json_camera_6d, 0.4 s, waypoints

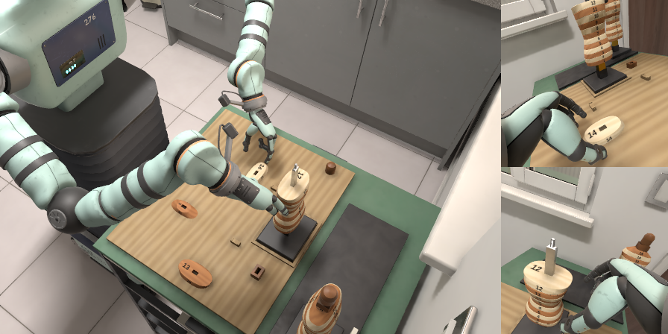R 37 66 869, 30 23 93, 75 54 -38, 45, tips 12 0 105, 12 78 105, 6 37 62. L 16 -34 1142, -26 81 52, -82 -47 33, 34, tips 13 -7 105, 13 -72 106, 6 -36 63. Base. Camera 983, -1 -57 -82
{"right": {"position": [0.037, 0.066, 0.869], "rotation": [0.586, -0.811, 0.005, 0.751, 0.540, -0.380], "gripper": 0.045, "thumb": [0.012, 0.000, 0.105], "index": [0.012, 0.078, 0.105], "middle": [0.006, 0.037, 0.062]}, "left": {"position": [0.016, -0.034, 1.142], "rotation": [-0.515, 0.338, -0.788, -0.817, -0.473, 0.331], "gripper": 0.034, "thumb": [0.013, -0.007, 0.105], "index": [0.013, -0.072, 0.106], "middle": [0.006, -0.036, 0.063]}, "base": [0.000, 0.000, 0.000]}

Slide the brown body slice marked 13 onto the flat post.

{"right": {"position": [-0.017, 0.105, 0.905], "rotation": [0.817, -0.549, -0.178, 0.392, 0.754, -0.526], "gripper": 0.044, "thumb": [0.013, 0.000, 0.105], "index": [0.012, 0.078, 0.105], "middle": [0.006, 0.037, 0.061]}, "left": {"position": [0.016, -0.034, 1.143], "rotation": [-0.515, 0.339, -0.788, -0.817, -0.473, 0.331], "gripper": 0.035, "thumb": [0.013, -0.008, 0.105], "index": [0.013, -0.072, 0.105], "middle": [0.006, -0.037, 0.063]}, "base": [0.000, 0.000, 0.000]}
